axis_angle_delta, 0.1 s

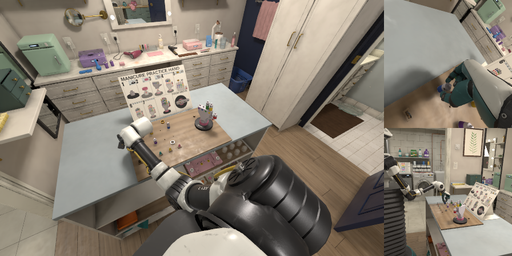R 582 -202 46, 0 0 -100, 99 17 0, 12, tips 15 28 124, 15 67 125, 7 43 74, -10 40 66, -22 39 60. Base. Head -48 46. Camera 56 -63 677, 45 -52 -73, -74 -67 2

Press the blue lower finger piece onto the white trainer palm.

position: 0.0 0.0 0.0; gripper: 0.8; thumb: 0.0 0.2 0.0; index: 0.0 -0.4 0.0; middle: 0.0 0.0 0.0; ring: 0.0 0.0 0.0; little: 0.0 0.0 0.0
base: 0.0 0.0 0.0
head: 0.2 0.0
